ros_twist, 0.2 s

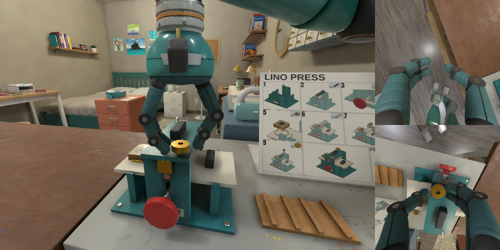R 390 -156 166, 0 0 -100, 46 89 0, 34, tips 0 -26 146, 12 25 147, -12 25 147. L 425 280 219, 38 17 -91, 41 -91 0, 27, tips 0 22 146, 12 -21 147, -12 -21 147. Base. Head -31 19. Camera 188 -48 269, 82 -48 -32, -51 -86 0

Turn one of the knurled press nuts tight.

right_twist: {linear: {x: 0.005, y: -0.002, z: -0.001}, angular: {x: -0.01, y: 0.01, z: -0.23}}
right_gripper: {position: 0.023}
right_thumb: {thumb_x: 0.000, thumb_y: 0.015, thumb_z: 0.000}
right_index: {index_x: 0.000, index_y: -0.015, index_z: 0.000}
right_middle: {middle_x: 0.000, middle_y: -0.013, middle_z: 0.000}
left_twist: {linear: {x: 0.000, y: 0.000, z: 0.000}, angular: {x: 0.00, y: 0.00, z: 0.00}}
left_gripper: {position: 0.026}
left_thumb: {thumb_x: 0.000, thumb_y: 0.000, thumb_z: 0.000}
left_index: {index_x: 0.000, index_y: 0.000, index_z: 0.000}
left_middle: {middle_x: 0.000, middle_y: 0.000, middle_z: 0.000}
cmd_vel: {linear: {x: 0.000, y: 0.000}, angular: {z: 0.00}}
head: {pan: 0.00, tilt: 0.00}
